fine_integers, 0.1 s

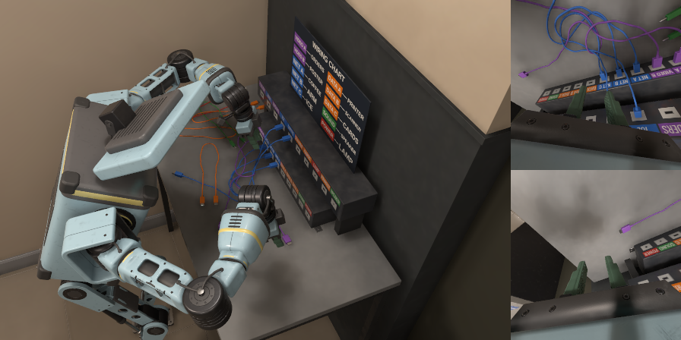R 516 -203 193, 35 1 -94, 1 100 1, 34. L 515 225 173, 34 -11 -93, 33 94 1, 34. Base. Camera 320 -1017 1388, 10 67 -74, 99 -14 1
51552,-20335,19342,235,27884,126,3407,51456,22455,17315,4724,27368,-681,3413,0,0,0

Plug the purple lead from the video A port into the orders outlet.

51553,-20337,19337,234,27881,133,3407,52437,17289,16563,6830,26951,-1154,3413,13,4,-3
